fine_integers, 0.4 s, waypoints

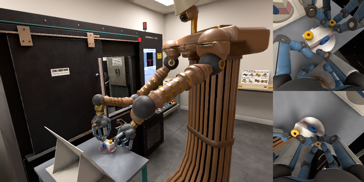R 704 -80 940, 0 0 -100, 37 -93 0, 18, tips 0 -18 178, 16 -5 178, 4 19 178, -21 7 179. L 614 -41 887, 71 1 -70, 51 -70 51, 14, tips 0 0 179, 34 0 132, 0 -34 132, -34 0 132. Base. Camera 665 937 1492, -22 -95 -22, -97 23 -5
70401,-8028,93970,30823,5858,-63,1784,0,-1829,17780,1584,-463,17771,433,1915,17784,-2125,736,17921,61354,-4139,88666,24420,10395,10296,1432,0,-14,17863,3425,2,13200,-19,-3406,13223,-3439,8,13221,0,0,0

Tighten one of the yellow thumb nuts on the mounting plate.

70447,-7852,93972,31235,3702,1,279,0,-633,17181,299,864,16981,-989,234,16743,39,-980,16690,61307,-4121,88237,24505,10409,10211,1296,0,-154,17785,3390,-11,13228,-15,-3417,13215,-3410,-12,13254,0,4,-1
